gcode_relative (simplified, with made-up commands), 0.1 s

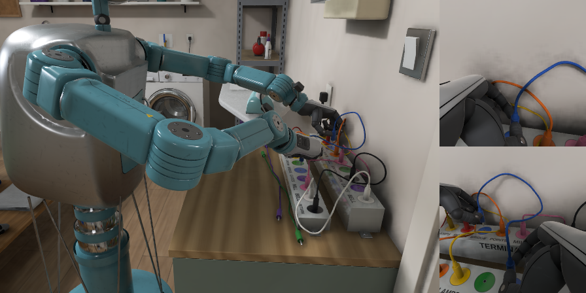R 616 4 71, 6 70 -71, 100 -8 1, 2, tips 17 34 106, 18 57 108, 7 45 63. L 724 100 100, 32 -62 -71, -90 -44 -1, 2, tips 17 -34 106, 19 -57 108, 6 -45 63. Base. Camera 445 -842 436, -7 93 -37, 100 7 0

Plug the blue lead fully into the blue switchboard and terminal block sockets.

T1 G91 G1 X0.2 Y0.4 Z-0.8 A0.0 B0.0 C0.0 S0.0
T2 G91 G1 X0.6 Y0.1 Z-1.8 A0.0 B0.0 C0.0 S0.0
T2 M100 (middle) 0.0 -0.2 1.5
